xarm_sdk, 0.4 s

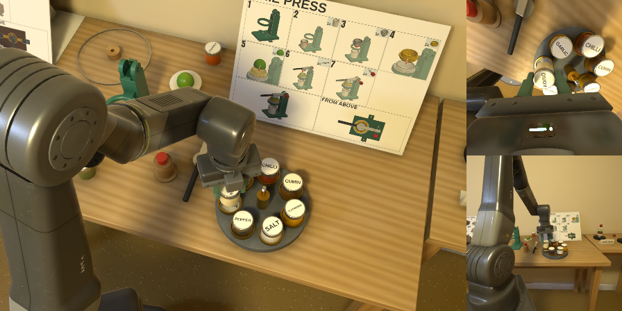R 393 244 97, -1 -1 -100, 100 0 -1, 41. Base. Camera 296 -161 957, 12 48 -87, 97 -26 0
arm.set_servo_cartesian([392.9, 244.0, 96.7, -179.7, 0.4, 90.0])
arm.set_gripper_position(317)
base.move(0.0, 0.0, 0.0)

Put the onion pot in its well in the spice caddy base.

arm.set_servo_cartesian([392.8, 245.2, 68.5, -179.6, 0.5, 90.0])
arm.set_gripper_position(223)
base.move(-0.1, 0.1, 0.0)
